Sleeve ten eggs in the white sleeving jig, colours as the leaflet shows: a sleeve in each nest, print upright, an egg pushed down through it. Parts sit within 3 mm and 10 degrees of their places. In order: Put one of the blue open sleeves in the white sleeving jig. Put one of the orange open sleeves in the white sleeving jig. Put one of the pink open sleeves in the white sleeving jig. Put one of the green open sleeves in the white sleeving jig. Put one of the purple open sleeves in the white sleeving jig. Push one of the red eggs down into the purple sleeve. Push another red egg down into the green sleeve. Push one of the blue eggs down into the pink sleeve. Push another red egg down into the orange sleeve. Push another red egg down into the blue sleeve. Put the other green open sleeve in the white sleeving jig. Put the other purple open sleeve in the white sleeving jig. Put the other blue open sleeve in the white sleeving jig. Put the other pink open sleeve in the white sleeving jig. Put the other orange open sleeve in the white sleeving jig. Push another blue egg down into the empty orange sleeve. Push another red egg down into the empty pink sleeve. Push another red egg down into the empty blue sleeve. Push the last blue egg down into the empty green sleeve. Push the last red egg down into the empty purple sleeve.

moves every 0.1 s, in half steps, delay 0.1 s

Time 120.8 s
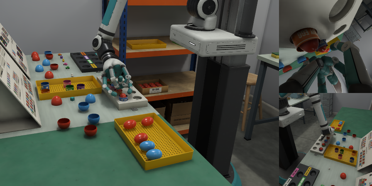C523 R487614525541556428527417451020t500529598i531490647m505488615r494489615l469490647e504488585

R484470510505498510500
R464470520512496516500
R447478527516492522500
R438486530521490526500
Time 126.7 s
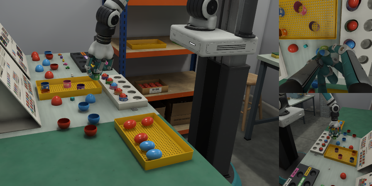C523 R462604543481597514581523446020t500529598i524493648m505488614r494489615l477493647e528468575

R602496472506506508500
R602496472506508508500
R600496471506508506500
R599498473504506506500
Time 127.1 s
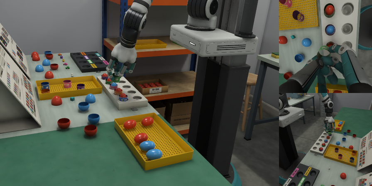C523 R484603536475595519576532444020t500529598i524493648m505488614r494489615l477493647e540463571

R592508475503504505500
R580520480503504505500
R555536486503504503500
R530546493
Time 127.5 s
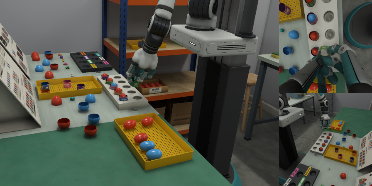C523 R503606531471593523573537442020t500529598i524493648m505488614r494489615l477493647e549462566

R513546498500502500500
R504536501
R501518503
R501504503
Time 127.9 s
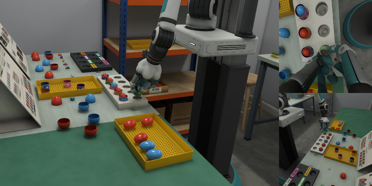C523 R505616530471593524572537442020t500529598i524493648m505488614r494489615l477493647e547468558

hold
hold
R500506500
R500514500
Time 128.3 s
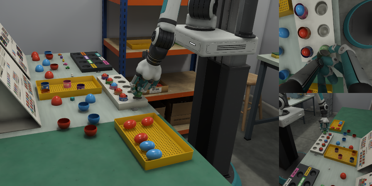C523 R505616530471593524572537442020t500529598i524493648m505488614r494489615l477493647e547468558

R503512497
R506504496
R506502500498500499500
R503504503495500496500
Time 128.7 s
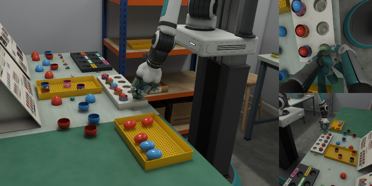C523 R506618529471593524572537442020t500529598i524493648m505488615r494489615l477493648e547470556

R498502508488500486500
R492500510481500475500
R491498510479500474500
R491500510482500479500
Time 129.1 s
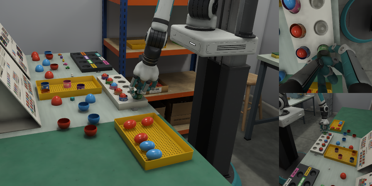C523 R505619530483598514576522438020t500529598i524493648m505488614r494489615l478493648e544468560

R494502506489500488500
R499502504
R501502503
R501500503
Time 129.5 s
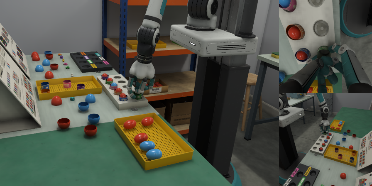C523 R504620530491599507577512437020t500529598i524493648m505488615r494489615l478493648e540468564

hold
hold
Ri507498500l490497500
Ri509497499l492497499
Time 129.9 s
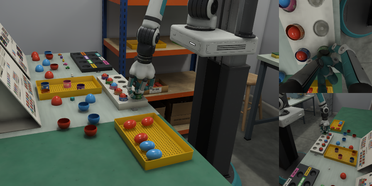C523 R504620530491599508577512437020t500529598i524493648m505488614r494489615l477493648e540468563

Rl492497499
Ri507498500l493498500
Ri502499500l497499500
Ri499500500l499500500
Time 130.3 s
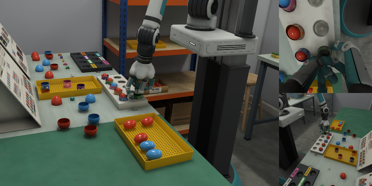C523 R504620530491599508577512437020t500529598i533490647m505488614r494489615l468490647e540468563

Rl501500500
Ri498500499
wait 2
R501480503
R497462503
R477454512
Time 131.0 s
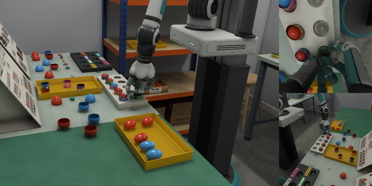C523 R504619530491599508577512437020t500529598i531490646m505488614r494489615l469490647e540467564

R453458522501500503500
R426470533
R412482539503502503500
R404492542505502504500
